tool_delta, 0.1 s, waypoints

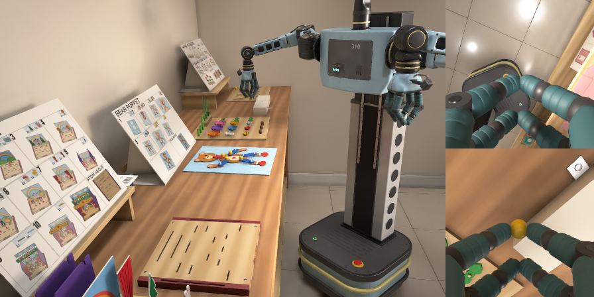R 113 461 1927, 2 100 -1, 81 -1 58, 11, tips 19 -14 131, 19 13 131, -19 6 130, -19 -7 130. L 487 338 1002, 0 100 0, -98 0 -20, 0, tips 19 7 130, 19 -6 130, -19 -8 130, -19 5 131. Base. Camera 1343, -3 37 93, 100 7 0

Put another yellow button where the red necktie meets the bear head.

R430404498500500461489t500504499i500494498m500495498r500505498 L499500499500500500500t500498499i500503499m500504499r500497499 B501501500
